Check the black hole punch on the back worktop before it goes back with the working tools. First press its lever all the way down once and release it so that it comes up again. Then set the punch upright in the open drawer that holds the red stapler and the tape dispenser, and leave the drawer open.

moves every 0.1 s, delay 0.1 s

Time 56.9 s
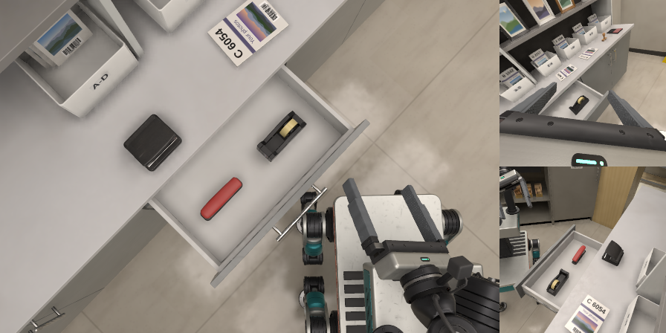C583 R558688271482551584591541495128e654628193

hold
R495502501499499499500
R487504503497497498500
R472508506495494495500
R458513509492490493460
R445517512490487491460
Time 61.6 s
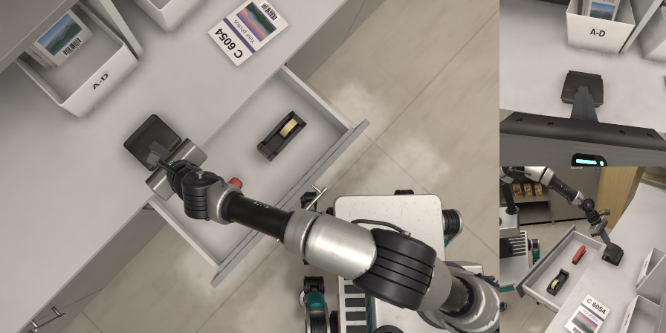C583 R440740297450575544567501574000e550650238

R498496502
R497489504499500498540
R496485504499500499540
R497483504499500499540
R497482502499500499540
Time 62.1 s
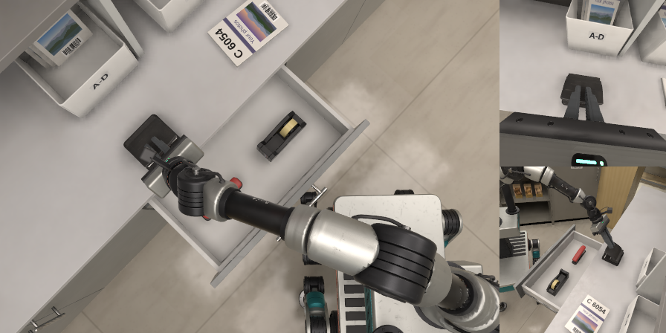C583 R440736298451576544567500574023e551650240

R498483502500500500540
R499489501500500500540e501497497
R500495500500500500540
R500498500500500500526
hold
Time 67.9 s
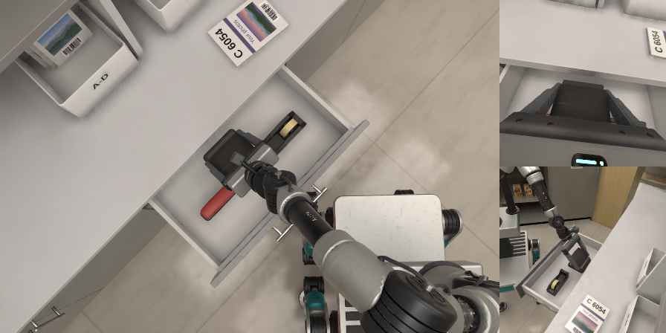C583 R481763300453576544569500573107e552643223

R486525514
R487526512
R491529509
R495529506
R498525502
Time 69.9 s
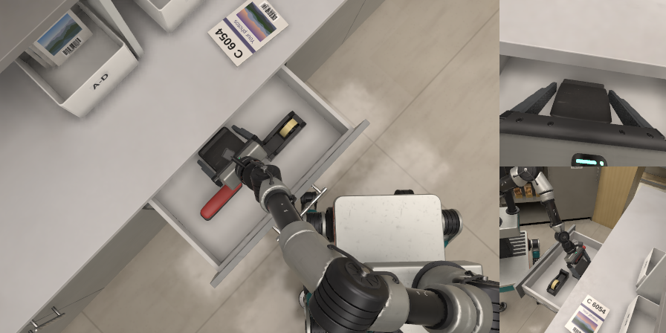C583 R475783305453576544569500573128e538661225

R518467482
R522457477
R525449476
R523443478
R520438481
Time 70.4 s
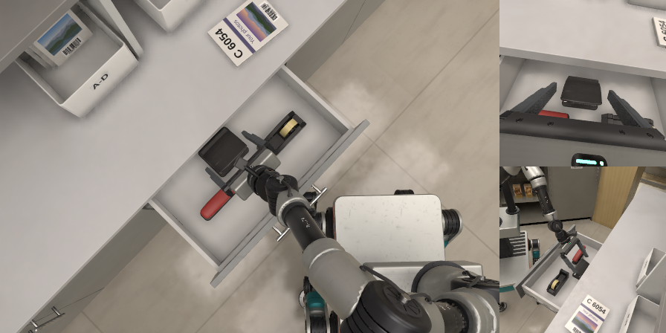C583 R484764297452576545569500573128e550644217

R516438485
R512441488
R509451492
R506463495
R503477497
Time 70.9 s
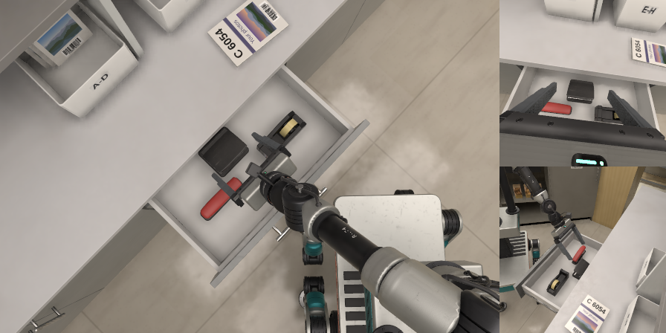C583 R489743292453576545569500573128e570629219

R501489498
hold
hold
hold
hold
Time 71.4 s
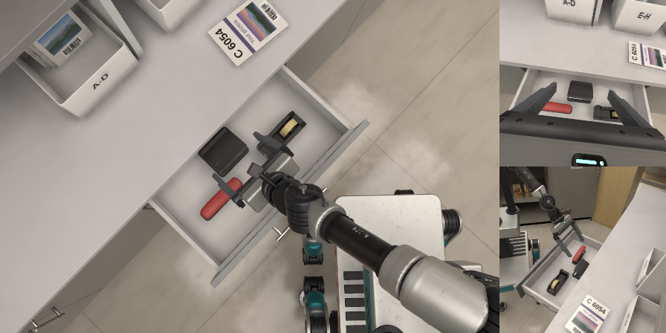C583 R490738292453576544569500573128e577626221

R500500500
hold
hold
hold
hold
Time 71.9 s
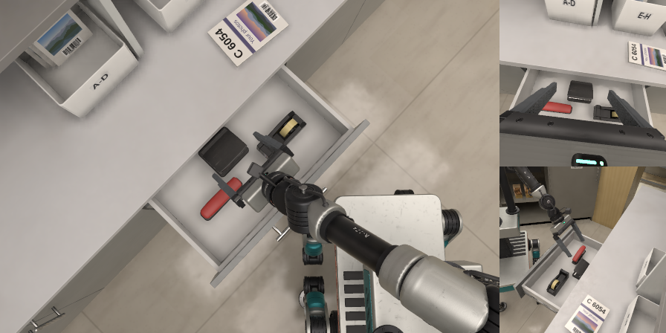C583 R490738292453576544569500573128e577626221

done
